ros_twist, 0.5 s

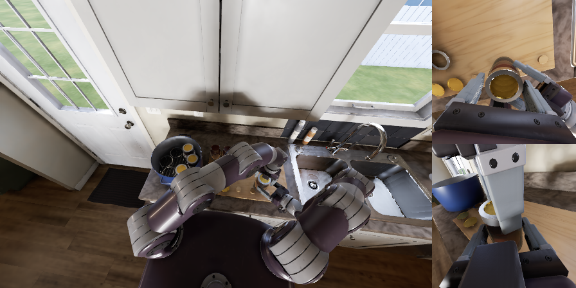R 384 -225 115, 68 68 -25, 71 -71 -1, 75. L 396 -215 158, 1 0 -100, -47 -88 0, 80. Base. Camera 19 5 903, 62 8 -78, 12 -99 0

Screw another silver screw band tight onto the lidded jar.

right_twist: {linear: {x: 0.000, y: 0.000, z: 0.000}, angular: {x: 0.00, y: 0.00, z: 0.00}}
right_gripper: {position: 0.050}
left_twist: {linear: {x: 0.000, y: 0.000, z: 0.002}, angular: {x: 0.00, y: 0.01, z: 1.74}}
left_gripper: {position: 0.080}
cmd_vel: {linear: {x: 0.000, y: 0.000}, angular: {z: 0.000}}
